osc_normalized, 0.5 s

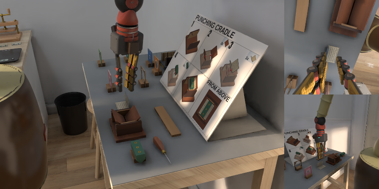R 472 69 90, -10 7 -99, -96 -27 8, 24. Camera 298 -777 509, 23 85 -47, 96 -29 -4

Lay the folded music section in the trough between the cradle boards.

[0.040, 0.083, -0.061, -0.124, -0.114, -0.416, 0.64]
